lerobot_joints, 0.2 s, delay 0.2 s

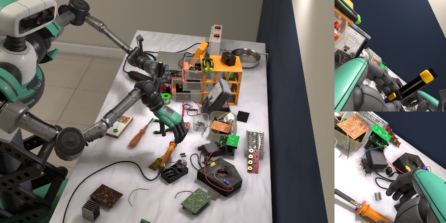R joints 77 11 -59 79 24 -91 62, 648 -2 86, 0 0 -100, 98 -19 0, 44, tips 15 17 125, 21 76 125, 4 77 125, -12 78 122, -28 79 109. L joints 93 83 -102 107 40 26 128, 564 228 181, 18 -98 -2, -98 -18 3, 13, tips 16 -31 124, 24 -58 126, 6 -59 126, -10 -43 56, -22 -42 51. Torso joints 154. Base. Camera 787 -1329 1181, -10 80 -59, 99 15 4
{"right_j1.pos": 76.7, "right_j2.pos": 10.5, "right_j3.pos": -59.4, "right_j4.pos": 79.5, "right_j5.pos": 23.6, "right_j6.pos": -90.7, "right_j7.pos": 62.4, "right_grip.pos": 46, "right_thumb_x.pos": 14.8, "right_thumb_y.pos": 17.2, "right_thumb_z.pos": 124.6, "right_index_x.pos": 21.1, "right_index_y.pos": 76.2, "right_index_z.pos": 125.3, "right_middle_x.pos": 3.9, "right_middle_y.pos": 76.5, "right_middle_z.pos": 125.3, "right_ring_x.pos": -12.0, "right_ring_y.pos": 77.5, "right_ring_z.pos": 121.7, "right_little_x.pos": -27.5, "right_little_y.pos": 79.0, "right_little_z.pos": 109.5, "left_j1.pos": 92.6, "left_j2.pos": 82.8, "left_j3.pos": -102.5, "left_j4.pos": 106.9, "left_j5.pos": 40.2, "left_j6.pos": 26.4, "left_j7.pos": 127.7, "left_grip.pos": 13, "left_thumb_x.pos": 15.6, "left_thumb_y.pos": -30.6, "left_thumb_z.pos": 124.4, "left_index_x.pos": 23.7, "left_index_y.pos": -58.3, "left_index_z.pos": 125.8, "left_middle_x.pos": 6.0, "left_middle_y.pos": -58.7, "left_middle_z.pos": 125.7, "left_ring_x.pos": -10.1, "left_ring_y.pos": -42.5, "left_ring_z.pos": 56.0, "left_little_x.pos": -22.1, "left_little_y.pos": -42.2, "left_little_z.pos": 51.1, "t1.pos": 154.4, "forward.pos": 0.0, "left.pos": 0.0, "turn_left.pos": 0.0}

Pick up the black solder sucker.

{"right_j1.pos": 73.1, "right_j2.pos": 12.5, "right_j3.pos": -58.7, "right_j4.pos": 81.3, "right_j5.pos": 22.9, "right_j6.pos": -86.6, "right_j7.pos": 64.2, "right_grip.pos": 46, "right_thumb_x.pos": 14.9, "right_thumb_y.pos": 16.8, "right_thumb_z.pos": 124.5, "right_index_x.pos": 21.1, "right_index_y.pos": 76.1, "right_index_z.pos": 125.3, "right_middle_x.pos": 3.9, "right_middle_y.pos": 76.6, "right_middle_z.pos": 125.2, "right_ring_x.pos": -12.0, "right_ring_y.pos": 77.3, "right_ring_z.pos": 121.7, "right_little_x.pos": -27.5, "right_little_y.pos": 79.0, "right_little_z.pos": 109.5, "left_j1.pos": 92.6, "left_j2.pos": 82.9, "left_j3.pos": -102.5, "left_j4.pos": 107.0, "left_j5.pos": 40.1, "left_j6.pos": 26.2, "left_j7.pos": 127.8, "left_grip.pos": 0, "left_thumb_x.pos": 18.0, "left_thumb_y.pos": -41.9, "left_thumb_z.pos": 121.3, "left_index_x.pos": 22.3, "left_index_y.pos": -50.5, "left_index_z.pos": 123.0, "left_middle_x.pos": 6.4, "left_middle_y.pos": -55.0, "left_middle_z.pos": 124.2, "left_ring_x.pos": -10.4, "left_ring_y.pos": -42.0, "left_ring_z.pos": 55.8, "left_little_x.pos": -21.7, "left_little_y.pos": -42.2, "left_little_z.pos": 51.1, "t1.pos": 154.4, "forward.pos": 0.0, "left.pos": 0.0, "turn_left.pos": 0.0}
